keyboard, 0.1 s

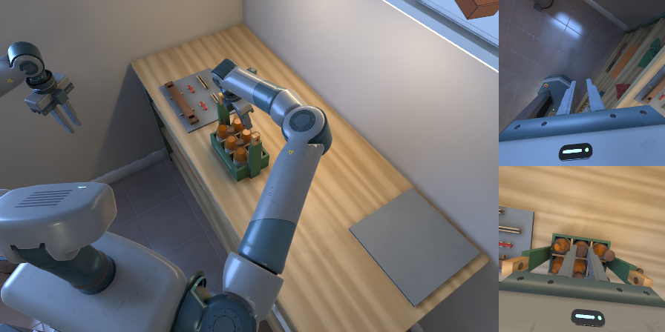R -8 854 764, 22 97 14, 53 0 -85, 26. L -577 777 679, 0 100 0, 35 0 94, 24. Base. Camera 1034, 0 83 56, 100 0 0

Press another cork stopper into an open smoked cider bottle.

R> a1 r1 s1 x26
